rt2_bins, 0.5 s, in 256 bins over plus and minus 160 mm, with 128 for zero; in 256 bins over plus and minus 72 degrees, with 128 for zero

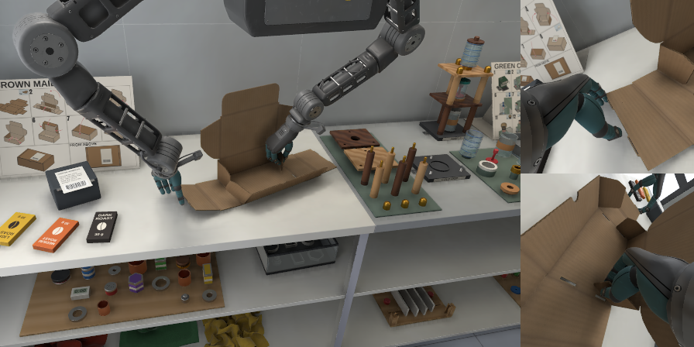R 196 -76 33, 27 -17 -95, -7 98 -19, 0, tips 14 37 124, 18 50 123, 4 48 122, -12 45 120. L 114 291 37, -4 -17 -98, -99 -12 6, 61, tips 19 -8 125, 20 -84 125, 4 -84 125, -12 -85 121. Base. Camera -872 456 762, 77 -33 -55, -37 -93 5

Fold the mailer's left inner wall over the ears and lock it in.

0 128 128 128 128 128 128 255 128 128 128 128 128 128 128 128 128 128 128 128 125 96 164 114 115 130 94 127 129 127 128 126 128 128 127 128 128 128 128 128 128 128
